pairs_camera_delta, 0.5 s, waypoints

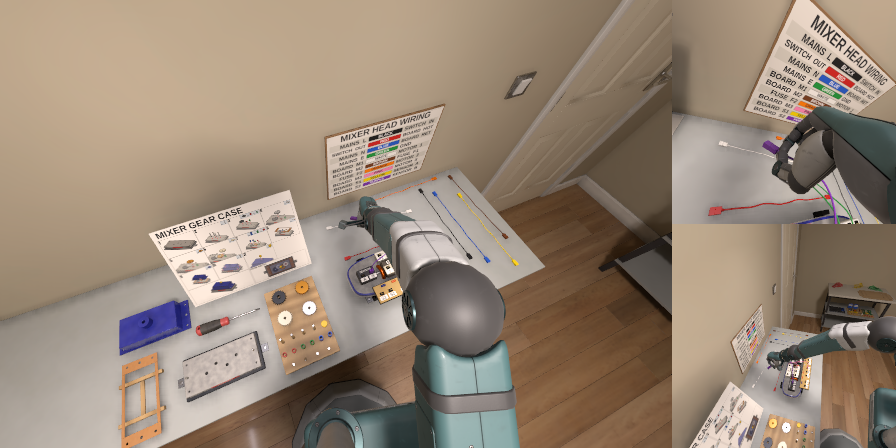R 76 -13 869, -16 44 88, 14 -88 46, 0, tips 18 41 107, 19 52 108, 6 45 63. Base. Head 82 58. Camera 931, 0 -53 -85

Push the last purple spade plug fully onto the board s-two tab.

position x=-3 y=+29 z=+100 rotation rx=-3.1 ry=-0.9 rz=+7.8 thumb thumb_x=+5 thumb_y=+27 thumb_z=-23 index index_x=+7 index_y=-25 index_z=-23 middle middle_x=+0 middle_y=+0 middle_z=+0
